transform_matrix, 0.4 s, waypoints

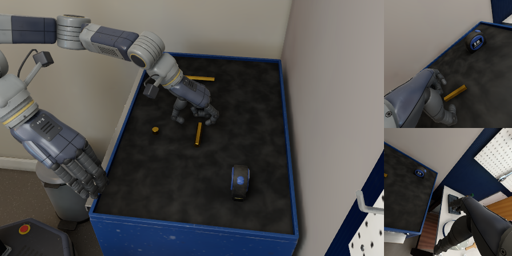R 566 38 185, 0 0 -100, 100 0 0, 96, tips 15 -12 123, 21 106 124, 4 106 125, -13 107 122, -28 104 102. L 656 377 47, 1 0 -100, -96 -29 -1, 36, tips 15 -12 112, 15 -82 113, 7 -44 74, -10 -40 66, -21 -39 60. Camera 927 -245 691, -29 65 -70, 91 41 0
right matrix: -0.001 1.000 -0.002 0.566 1.000 0.001 -0.003 0.038 -0.003 -0.002 -1.000 0.185; gripper: 0.096; thumb: 0.015 -0.012 0.123; index: 0.021 0.106 0.124; middle: 0.004 0.106 0.125; ring: -0.013 0.107 0.122; little: -0.028 0.104 0.102
left matrix: 0.294 -0.956 0.006 0.656 -0.956 -0.294 0.004 0.377 -0.002 -0.007 -1.000 0.047; gripper: 0.036; thumb: 0.015 -0.012 0.112; index: 0.015 -0.082 0.113; middle: 0.007 -0.044 0.074; ring: -0.010 -0.040 0.066; little: -0.021 -0.039 0.060

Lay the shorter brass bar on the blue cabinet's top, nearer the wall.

right matrix: -0.001 1.000 -0.001 0.566 1.000 0.001 -0.003 0.038 -0.003 -0.001 -1.000 0.185
left matrix: 0.294 -0.956 0.002 0.608 -0.956 -0.294 0.004 0.363 -0.003 -0.003 -1.000 0.109; little: -0.021 -0.039 0.059
